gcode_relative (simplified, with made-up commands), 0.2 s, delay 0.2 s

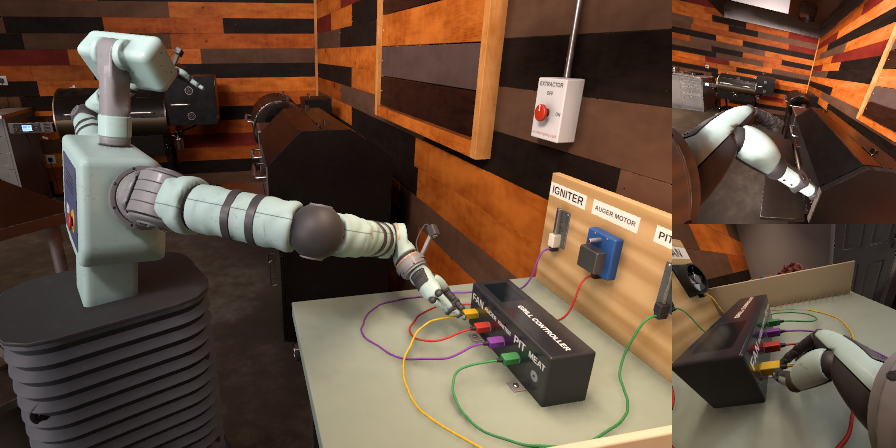R 540 -555 46, 59 -55 -59, -71 -71 -4, 0, tips 14 38 102, 12 60 106, 6 38 53. L 386 457 434, 86 6 -50, -4 -98 -18, 81, tips 13 10 103, 18 -89 104, 3 -89 105. Base. Camera -113 -1074 527, 53 77 -35, 83 -56 -1

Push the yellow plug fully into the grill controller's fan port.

T1 G91 G1 X-2.2 Y-1.9 Z0.4
T1 M100 (middle) 0.0 0.5 -1.2
T2 G91 G1 X0.4 Y0.1 Z-0.1
